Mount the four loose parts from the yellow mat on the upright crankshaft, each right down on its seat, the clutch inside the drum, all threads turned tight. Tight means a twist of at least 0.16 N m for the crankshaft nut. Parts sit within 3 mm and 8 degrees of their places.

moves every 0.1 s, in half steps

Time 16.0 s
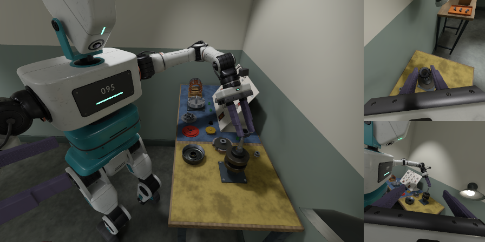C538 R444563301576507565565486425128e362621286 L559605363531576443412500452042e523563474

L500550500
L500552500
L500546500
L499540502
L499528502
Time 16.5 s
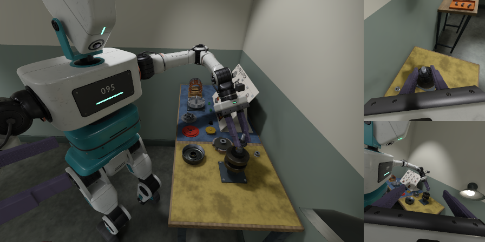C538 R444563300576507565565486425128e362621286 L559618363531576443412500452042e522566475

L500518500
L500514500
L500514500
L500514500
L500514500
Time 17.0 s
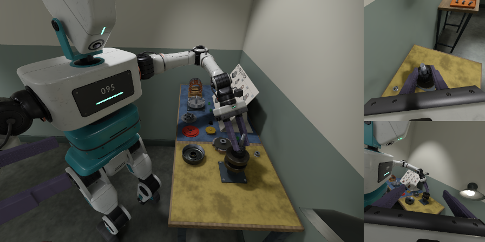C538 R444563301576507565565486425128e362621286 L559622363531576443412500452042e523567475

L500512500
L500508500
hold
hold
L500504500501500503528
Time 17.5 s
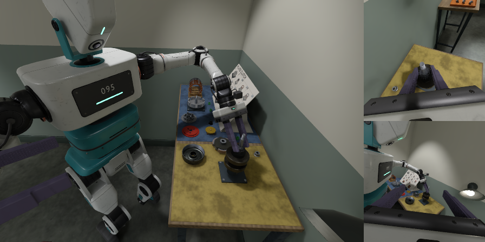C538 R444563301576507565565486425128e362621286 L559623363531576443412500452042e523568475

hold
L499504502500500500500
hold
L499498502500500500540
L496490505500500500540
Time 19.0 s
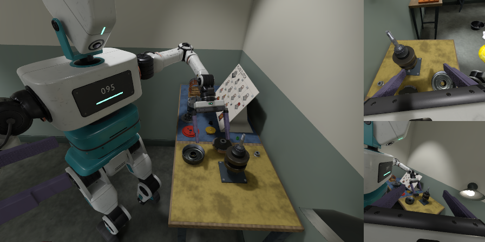C538 R444563301576507565565486425128e362621286 L532633383509574434401500486128e503569496

L424570538498536499500
L429566536498534499500
L440560532498530499500
L454544522499524502500
L470528516500516500500
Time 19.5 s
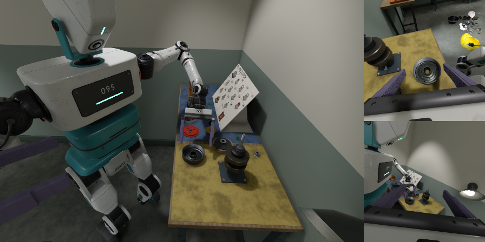C538 R444563301576507565565486425128e362621286 L516648391491573432401500513128e497568500

L485514509500508500500
hold
hold
hold
L499510493
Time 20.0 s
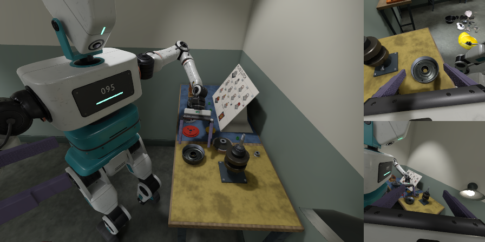C538 R444563301576507565565486425128e362621286 L515650392490573432401500515128e497568501

L497520486
L497532481
L498536478
L498536480
L498530484
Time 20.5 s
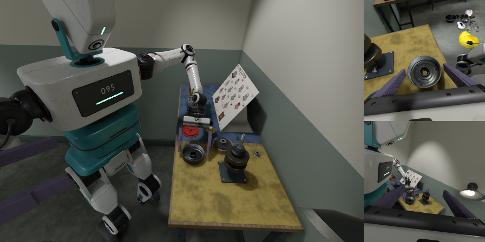C538 R444563300576507565565486425128e362621286 L514658386490573432401500515128e505571495

L500522489
L499512493
L499506497
hold
hold
hold
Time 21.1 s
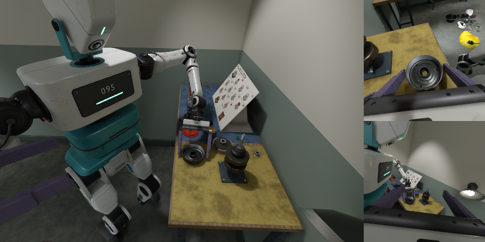C538 R444563301576507565565486425128e362621286 L514661385490573432401500515128e507572493

L500500500502500501460
L500500500502500501460
L500498500501500498460
hold
L500500500500500500460
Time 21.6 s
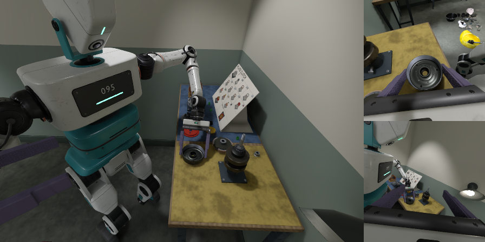C538 R444563301576507565565486425128e362621286 L514661385490573433401500515111e507572493

L501500498500500500490
L501494498500500500490
L500484500500502500490
L503466497498500499500
L506444496498496499500
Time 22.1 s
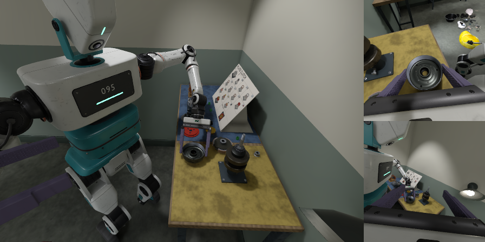C538 R444563301576507565565486425128e362621286 L515656385490573433401500514111e506571494

L511424494500490500500
L517410490500486500500
L522404488498484499500
L528402485498482499500
L530400484497480501500
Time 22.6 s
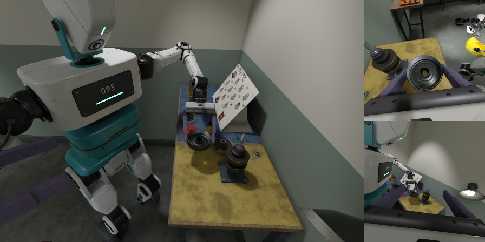C538 R444563301576507565565486425128e362621286 L520632382500574433400500500111e500568498

L528400483497480501500
L528400485498480499500
L528400485498480499500
L533406483498480499500
L541418478498480499500
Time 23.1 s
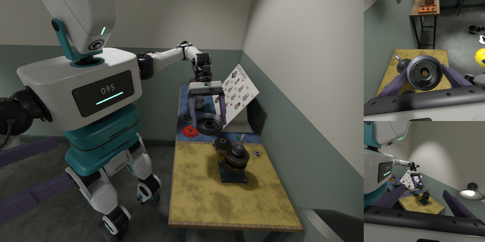C538 R444563301576507565565486425128e362621286 L529606378513574434402500480111e504567496

L554438472498482499500e542490465
Re501498503 L570460466498482499500e544482460
L580480461498480499500
L588490458499480497500
L581502460499482497500
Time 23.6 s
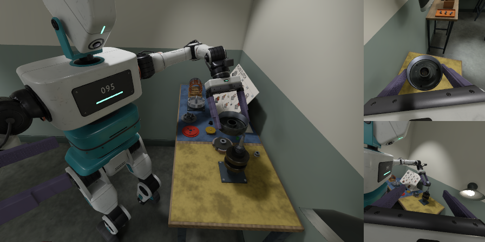C538 R444564300576507565565486425128e362621286 L549598367525573437407500463111e516564483

L570506466498486499500
L548510477498490499500
L527508487
L510506496501498498500
L504502500
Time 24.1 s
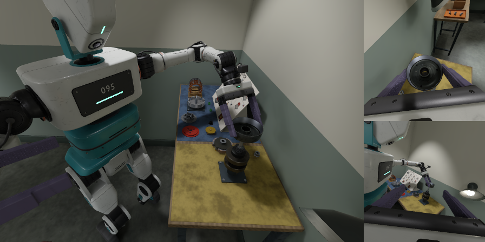C538 R444563301576507565565486425128e362621286 L559601362529573439410500457111e522563476

hold
L497496501498500499500
L497496501
hold
L500500500
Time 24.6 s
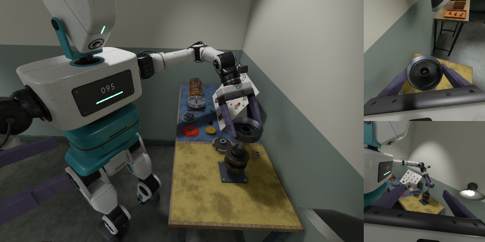C538 R444563300576507565565486425128e362621286 L559601362530573438410500457111e522564476

L499504502500500500500
L498512504502500501500
L497522501
L498530499
L497534501e497502501
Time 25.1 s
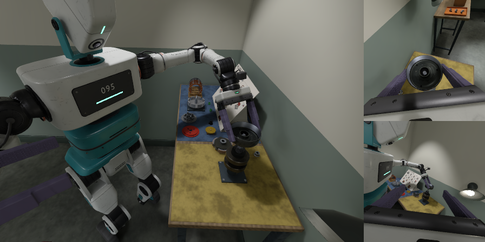C538 R444564300576507565565486425128e362621286 L559607362529574439410500457111e522565476

L499536502
L499536502
L499532502
L499526502
L500518500
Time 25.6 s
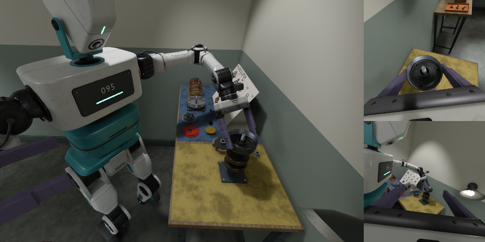C538 R444563300576507565565486425128e362621286 L559617363529574439410500457111e521566477

L500514500
L500510500
L497506501
L499504502
L499502502
hold
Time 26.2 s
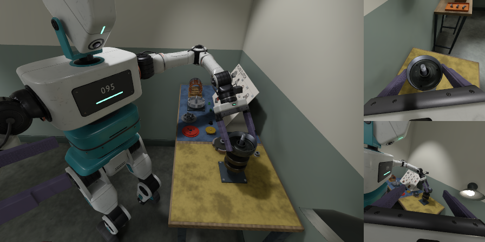C538 R444564300576507565565486425128e362621286 L559619363529573439410500457111e521567477

hold
L500498500500500500500
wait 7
L500500500500500500515
hold
hold
hold
hold
hold
L499500502
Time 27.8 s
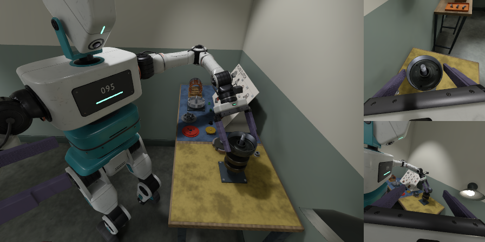C538 R444563301576507565565486425128e362621286 L559619363529573439410500457126e521567477

L496492509
L491482518
L483466530
L479454541
L478448549
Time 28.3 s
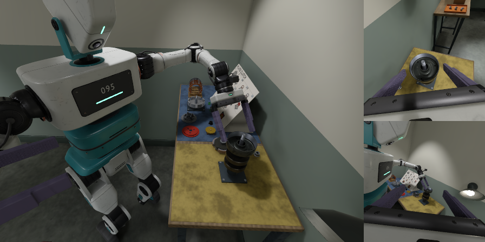C538 R444563301576507565565486425128e362621286 L555611370529573439410500457126e517566483

L478454554500502500460
L483478558500504500460
L490510561500506500460
L496542563500508500500
L501568565497510501460
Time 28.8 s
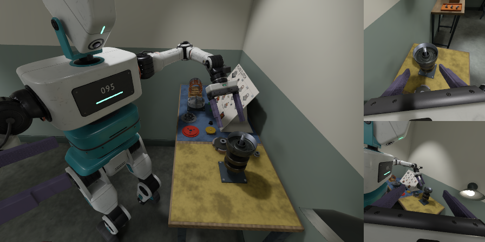C538 R444563301576507565565486425128e362621286 L552612387526573437408500462088e504568496

L505580567497512501469
L507582568498512499500
L506584561499514497500e466506521
Re500502496 L504586554499514497500e480508511
Re498500499 L502584538500512500500e497506503
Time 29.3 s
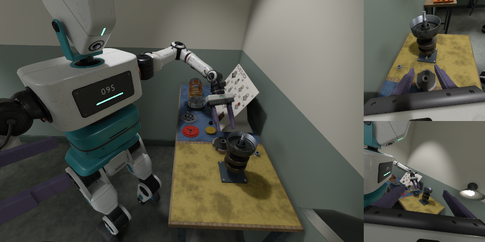C538 R444563301576507565565486425128e362621285 L554635403519571432404500473067e492569503

L501576524500510500500
L500558511
L501540503501504498500
L500520500
hold
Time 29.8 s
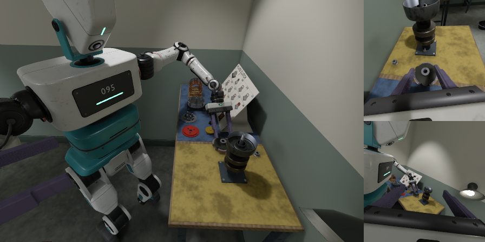C538 R444563301576507565565486425128e362621285 L554647405516571431403500478067e495570502

hold
hold
L500508494
L500520489
L501528487499500502500
L503528488
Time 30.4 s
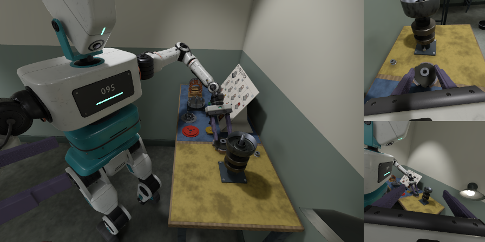C538 R444563301576507565565486425128e362621285 L554650403516571431403500478067e498570500

L503522493
L502514494
hold
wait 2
L500500500500500500460
L500500500500500500460
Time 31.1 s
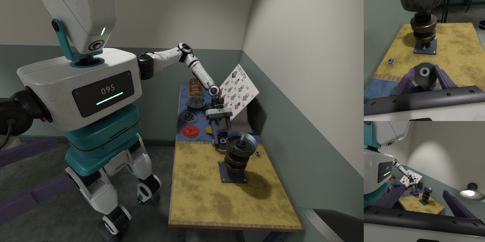C538 R444563301576507565565486425128e362621285 L554654402516571431403499477067e500570498

L500500500500500500460
hold
L500500500500500500460
L500500500500500500462
hold
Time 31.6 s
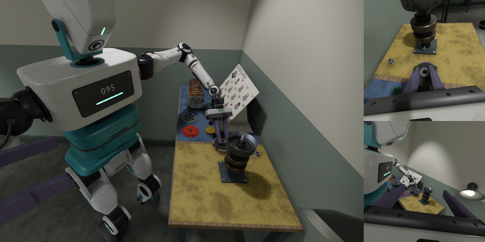C538 R444563301576507565565486425128e362621285 L554654402516571431403500477031e500570498

hold
hold
hold
L500494500
L500484500
L501464498
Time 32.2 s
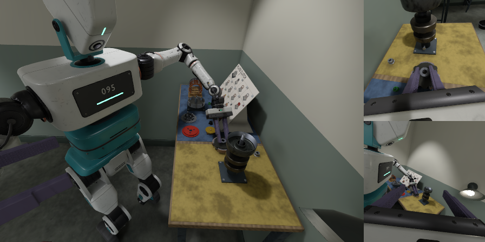C538 R444564301576507565565486425128e362621285 L554652402515571432403499477031e500570499

L502440494499496497500
L500418494498492499500
L501404492498490499500
L502396490498488499500
Re499500502 L501394487496486498500e481504510
